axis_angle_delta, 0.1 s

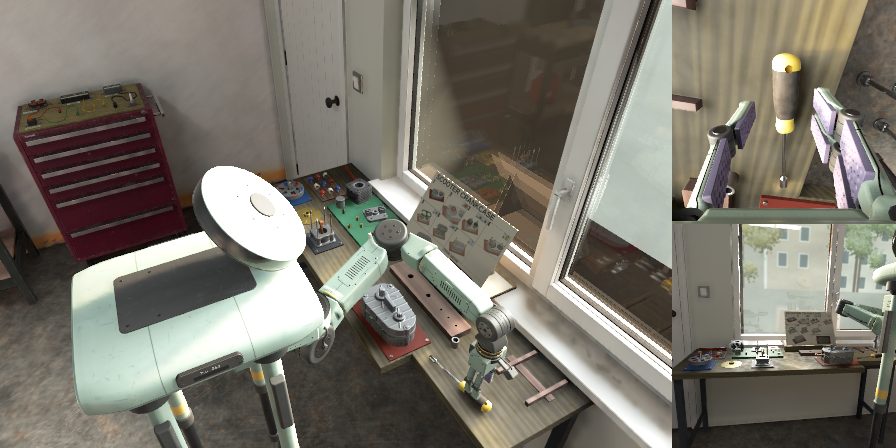R 633 -226 75, 0 0 -100, -98 -18 0, 55. Base. Camera -6 -764 1209, 32 73 -60, 90 -43 -4

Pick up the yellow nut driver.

position: 0.0 0.0 -0.3; rotation: -0.58 -0.34 -0.74 0.3
